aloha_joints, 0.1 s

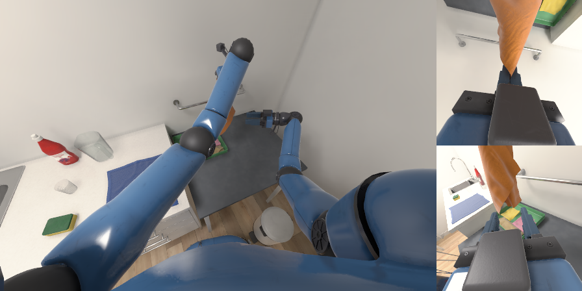R joints 28 36 67 82 -97 -74, 663 -276 1103, 38 91 -17, 91 -40 -6, 49. L joints -37 74 49 -28 -96 -139, 727 -142 1273, 59 15 -79, -24 97 0, 6. Torso joints 712. Base. Head -10 52. Camera 104 -14 1631, 60 -11 -79, -17 -98 0
[-0.649, 1.288, 0.852, -0.497, -1.674, -2.424, 0.06, 0.487, 0.633, 1.168, 1.424, -1.692, -1.291, 0.52, 0.712, 0.000, 0.000, 0.000, -0.176, 0.909]

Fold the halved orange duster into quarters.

[-0.665, 1.339, 0.802, -0.504, -1.681, -2.411, 0.05, 0.479, 0.591, 1.099, 1.541, -1.687, -1.398, 0.52, 0.712, 0.000, 0.000, 0.000, -0.176, 0.909]
